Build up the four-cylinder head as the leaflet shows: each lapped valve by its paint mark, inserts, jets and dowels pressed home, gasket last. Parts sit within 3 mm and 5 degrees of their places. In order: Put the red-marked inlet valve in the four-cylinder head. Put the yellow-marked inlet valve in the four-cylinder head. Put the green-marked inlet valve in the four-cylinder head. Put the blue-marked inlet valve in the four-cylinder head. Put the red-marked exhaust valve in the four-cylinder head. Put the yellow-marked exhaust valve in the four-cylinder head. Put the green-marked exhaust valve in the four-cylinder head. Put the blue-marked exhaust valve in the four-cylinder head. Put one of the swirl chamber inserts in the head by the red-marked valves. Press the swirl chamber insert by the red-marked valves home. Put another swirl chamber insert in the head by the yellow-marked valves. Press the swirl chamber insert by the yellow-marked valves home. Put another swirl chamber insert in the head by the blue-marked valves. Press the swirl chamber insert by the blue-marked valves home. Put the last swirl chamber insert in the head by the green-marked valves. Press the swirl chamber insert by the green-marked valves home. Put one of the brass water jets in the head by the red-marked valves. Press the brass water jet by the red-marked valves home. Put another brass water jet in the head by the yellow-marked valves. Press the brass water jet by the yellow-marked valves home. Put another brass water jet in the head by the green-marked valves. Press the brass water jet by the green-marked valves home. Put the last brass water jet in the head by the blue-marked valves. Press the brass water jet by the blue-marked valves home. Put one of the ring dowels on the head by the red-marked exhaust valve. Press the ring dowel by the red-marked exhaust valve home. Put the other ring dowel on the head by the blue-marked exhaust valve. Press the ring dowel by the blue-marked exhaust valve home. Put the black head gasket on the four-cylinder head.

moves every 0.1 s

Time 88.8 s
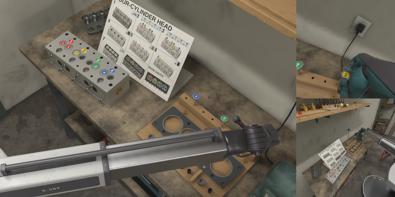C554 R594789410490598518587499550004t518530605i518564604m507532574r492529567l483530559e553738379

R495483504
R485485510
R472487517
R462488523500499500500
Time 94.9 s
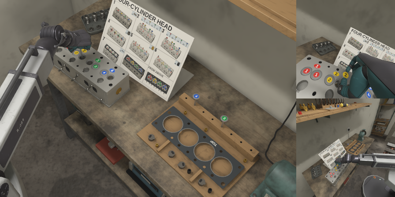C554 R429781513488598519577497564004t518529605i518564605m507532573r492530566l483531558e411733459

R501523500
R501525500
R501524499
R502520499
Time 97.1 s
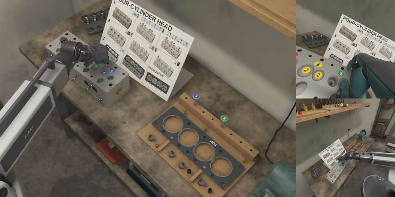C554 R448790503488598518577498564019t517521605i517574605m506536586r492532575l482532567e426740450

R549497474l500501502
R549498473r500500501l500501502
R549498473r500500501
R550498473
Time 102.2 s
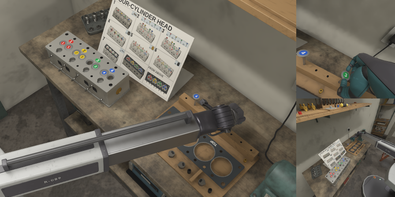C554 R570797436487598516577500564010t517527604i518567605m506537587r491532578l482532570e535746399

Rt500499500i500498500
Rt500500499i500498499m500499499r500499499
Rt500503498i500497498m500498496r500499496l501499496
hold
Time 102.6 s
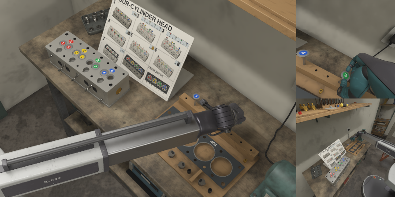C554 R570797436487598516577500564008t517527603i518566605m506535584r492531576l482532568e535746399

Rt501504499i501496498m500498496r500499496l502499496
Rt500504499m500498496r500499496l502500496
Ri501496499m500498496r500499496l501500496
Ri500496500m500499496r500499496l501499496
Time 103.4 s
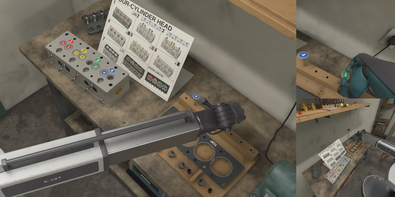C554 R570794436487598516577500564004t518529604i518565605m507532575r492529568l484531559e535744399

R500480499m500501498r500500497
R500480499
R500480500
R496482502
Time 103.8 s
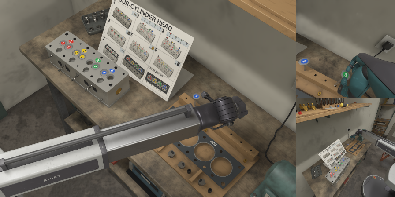C554 R570785436487598516577500564004t518530604i518565605m507533573r492529567l484531558e534736399

R488484506
R476486513
R465487519
R457488523t500501499l500500501
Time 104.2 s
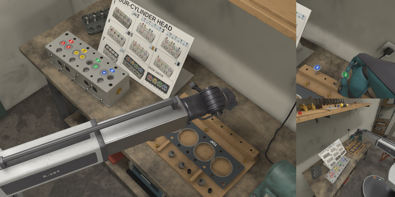C554 R561780441487598516577500564004t518530604i518565605m507533573r492529567l484531558e525731403

R454488524
R454490524i501495498
R454491525501500500500r500501498
R454492525m500500499
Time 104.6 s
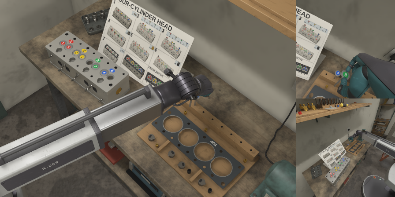C554 R538775453488598517577499564004t518530604i518565605m507533573r492529566l483531559e506727411

R454492524
R453493525
R453493525501499500500
R454494525
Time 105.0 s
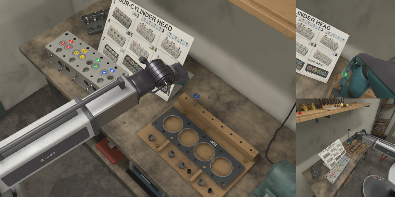C554 R518772464488598517577498564004t518530604i518565605m507533572r492530566l483531559e487725419

R454494524
R454495524
R454495524
R454495525501500500500
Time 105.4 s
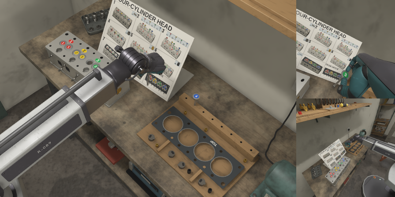C554 R498770474488598517577498564004t518530604i518565605m507533572r492530566l483531559e469723426

R454496525
R454496525
R454496524
R453497524
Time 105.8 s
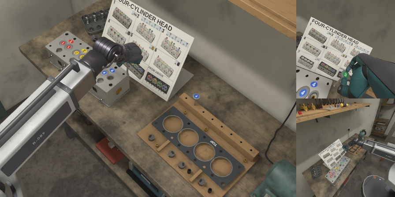C554 R477768485489598518577497564004t518530604i518565605m507533572r492530566l483531559e451722434

R453498525501499501500
R454499525
R455499524501500500500
R454500524
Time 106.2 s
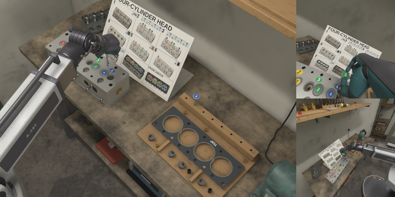C554 R457768496489598519577496564004t518530604i518565605m507533572r492530566l483531559e435722443

R454501524
R460503521t499501499i501494497
R468505517
R479505512
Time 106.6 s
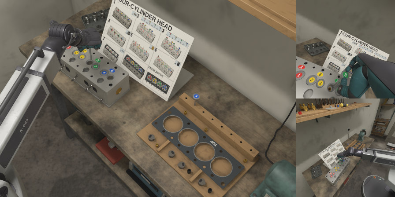C554 R440770505489598519577496564004t518529604i518564605m507533572r492530566l483531559e420723450

R490504506
R497503502i501495497
Rt500500499i501497498m500500502r499500500l501500502
Rm500500504r499500502l501500503
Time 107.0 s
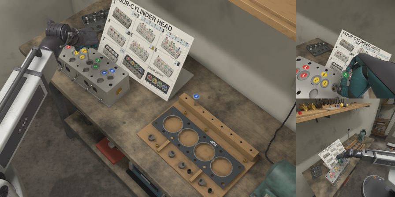C554 R438771506489598519577496564005t518529604i518564604m507533573r492530566l483531559e418725452

Rl500500504
R502499499501500500500m500501503r500500502
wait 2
R501500500
hold
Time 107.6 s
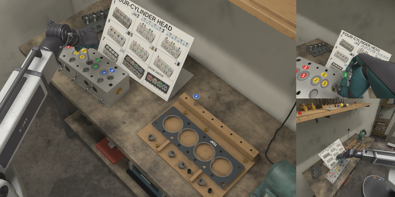C554 R438771506489597519577496564005t518529604i519564604m507534577r492530570l482531562e418725451

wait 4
R502499499
hold
hold
R502500500
hold
hold
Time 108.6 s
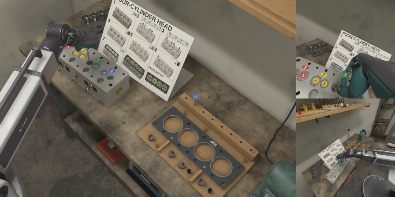C554 R438771506489597519577496564005t518529604i519564604m507534577r492530570l482531562e418725452

R501504499498500499500
R500509499496500497500
R500513500496500497500
R501514499497500498500
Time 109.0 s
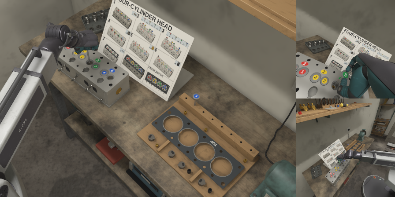C554 R438774506492599515577496564005t518529604i519564604m507534577r492530570l482531562e416727453

R501513499498500499500
R501510499
R501508500
R502505500
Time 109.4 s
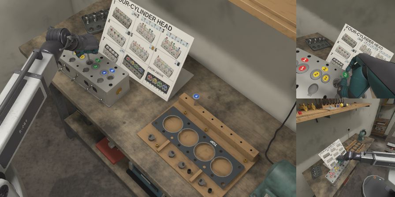C554 R438779506493599514577496564005t518529604i519564604m507534577r492530570l482531562e416731454

hold
hold
hold
R501508499
R501517499
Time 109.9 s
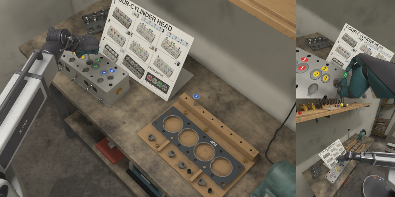C554 R438781506493599514577496564005t518529604i519564604m507534577r492530570l482531562e416732454

R501523499
R502525500
R502524499
R502520499
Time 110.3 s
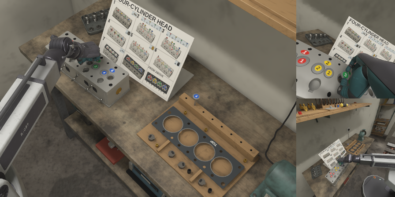C554 R438790506493599514577496564005t518529604i519564604m507534577r492530570l482531562e416741454

R501513499
R501507500
hold
hold
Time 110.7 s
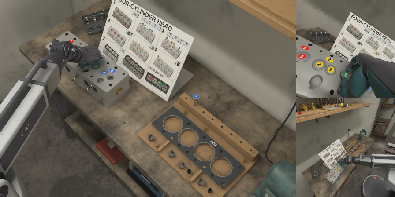C554 R438795506493599514577496564005t518529604i519564604m507534577r492530570l482531562e416744454

hold
R501500499i500499500m500500501
R501501499t501500500i500500501m500500501
Rt500499500i500501500m500500499
R502499500m500500499
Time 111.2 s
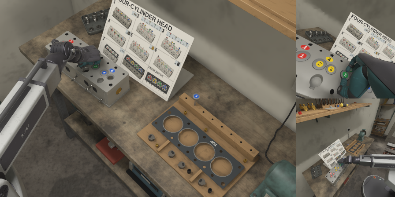C554 R438796505493599514577496564006t518528604i519565605m507534577r492530570l482531562e416744454

R502498500t500498500i500501500
R502497499t499497500i499504500m500501503r500500502l500500502
R505493497t499494501i499508501m500501506r500500504l500501505
R512490495i499508501m500502507r500500505l500501506
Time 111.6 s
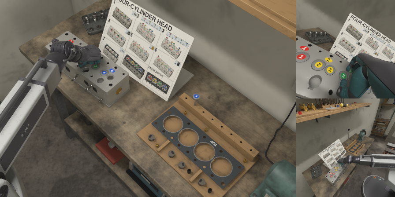C554 R439794505493599514577496564012t518525604i518569605m507534579r492530572l482531564e417743453

R526490490i499505500m500502506r499501503l500501506
R539491485m500501504r499501503
R547493481500500501500i499501500m500501503r499501502
R551495479r500501502l500501502
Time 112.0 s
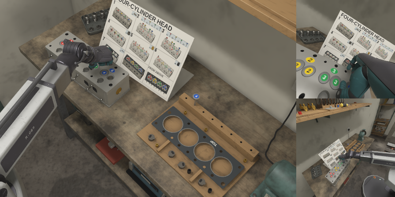C554 R454790499492599514577497564018t517521605i517574605m507536586r491531577l482531569e429740449

R553496479501500501500
R554497478
R553497478
R553498479500500501500
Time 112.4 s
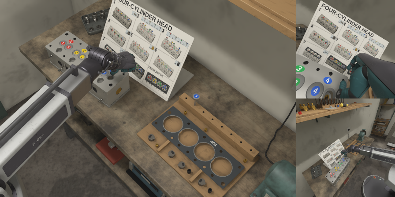C554 R476789490491599515576497565019t517521605i517574605m507536586r491532578l482532570e448739441

R553499479
R553499478
R553499478500501500500
R552499479500501501500
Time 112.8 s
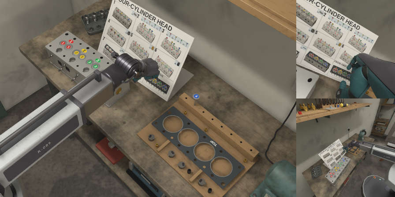C554 R498788481489598515576499565019t517521605i517574605m507536586r491532578l482532570e468738435

R553500478
R553500478501500501500
R553501478
R553502478
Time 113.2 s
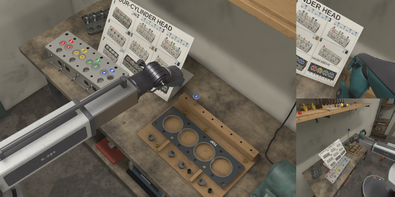C554 R521788472487598516576500565019t517521605i517574605m507536586r491532578l482532570e489738428

R552503479500501500500
R551503479
R543505482500500500500
R533506486
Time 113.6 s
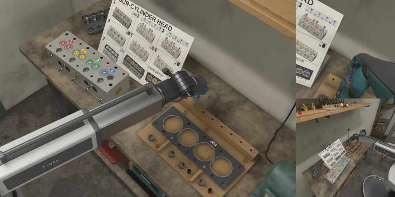C554 R541790464487598516576500564019t517521605i517574605m507536586r491532578l482532570e508740422

R520506492500500500500
R509505496
R503503498
hold
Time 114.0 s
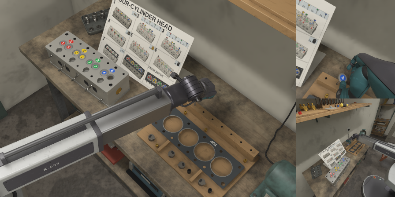C554 R547792461487598516576500565019t517521605i517574605m507536586r491532578l482532570e513742420

hold
hold
hold
R500500500
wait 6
R499507499
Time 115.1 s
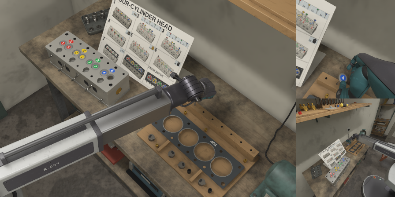C554 R547792461487598516576500564019t517521605i517574605m507536586r491532578l482532570e513742420

R498512499
R499511500
R501507500
hold
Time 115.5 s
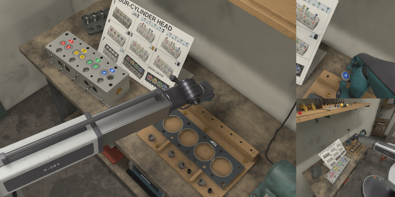C554 R546797461487598516576500564019t517521605i517574605m507536586r491532578l482532570e512745420

hold
hold
Rt500503499i501496500
Rt500505499i501495500
Ri500495500
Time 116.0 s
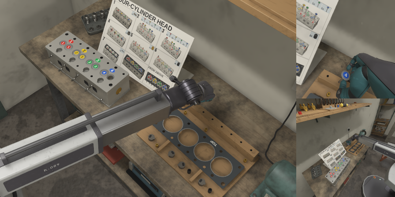C554 R546797461487598516576500564015t517524604i517571605m507536586r491532578l482532570e512745420

Rt500504500i500495500
Ri500495500
Ri501495499
Rt500498499i500499499
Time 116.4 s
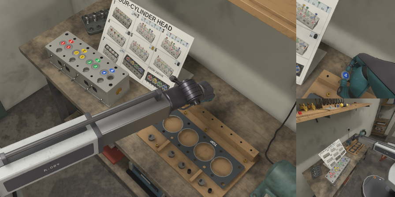C554 R546797461487598516576500564010t517527605i518567606m507536586r491532578l482532570e512745420

Rt500501498i501497498m500499498r500499497l501500498
Rt500503498m500498496r500499496l502499496
Rt501504499i501496499m500498496r500499496
Rt500504500m500498496r500499496l502499496
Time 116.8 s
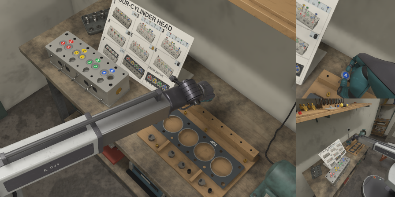C554 R546797461487598516576500564008t518527603i518566605m507535583r492531575l483531567e512745420

Ri500495499m500498496r500499496l501499496
Rm500499496r500499496l501499496
R500497499m500499496r500499496l501500497
R500490499t501504498i501496499m500499496r500499496l501500497
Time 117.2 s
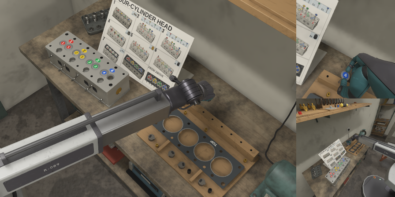C554 R546796461487598516576500564005t517528605i518564605m507533579r492529571l483530562e512745420

R501483500
R501480500t500504498i501495498m500500497r500499496
R500480499
R500480499m500500497r500500497l500501499
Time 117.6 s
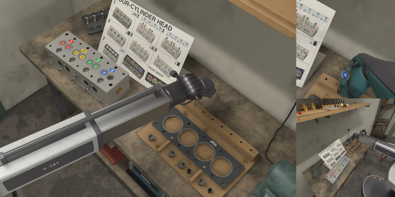C554 R546788461487598516577500564004t518529605i518564605m507532575r492528568l484530559e512738420

R496481501
R488483503
R477482506
R465482510r500501498
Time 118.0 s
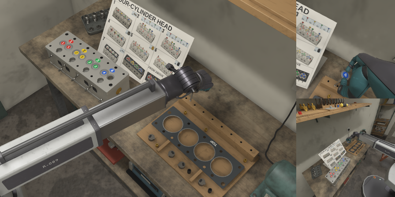C554 R541780463487598516577500564004t518529605i518564605m507532573r492529567l483531558e507732421

R456483513501500500500
R453485513
R452487513
R451488514500500500500
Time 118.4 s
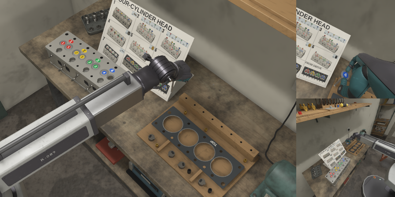C554 R523775468488598516577499564004t518529605i518564605m507532573r492529566l483531558e488726424

R452489514
R451490514501500500500
R451492514
R451493514501499500500
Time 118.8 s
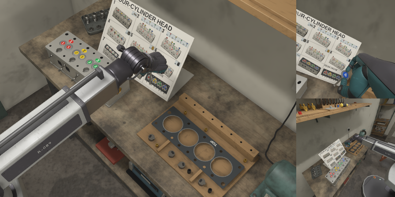C554 R499770475489598517577498564004t518529605i518564605m507532573r492529566l483531558e468723428

R451494514
R451495514
R451497514500500500500
R452500514
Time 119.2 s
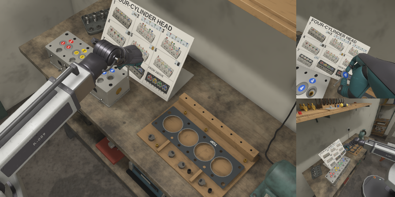C554 R478768481490598517577497564004t518529605i518564605m507532573r492529566l483531558e449722432

R457502512501500500500
R466505509
R479506506
R490505504
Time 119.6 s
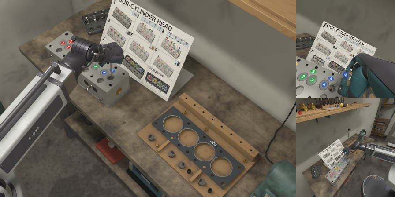C554 R462769485490598518577496564004t518529605i518564605m507532573r492529566l483531558e436724434

R497503501
Ri501494496
hold
hold
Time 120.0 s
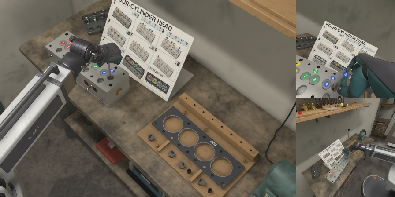C554 R461770486490598518577496564004t518529605i518564605m507532573r492529566l483531558e435724434

hold
hold
R502500499
hold
hold
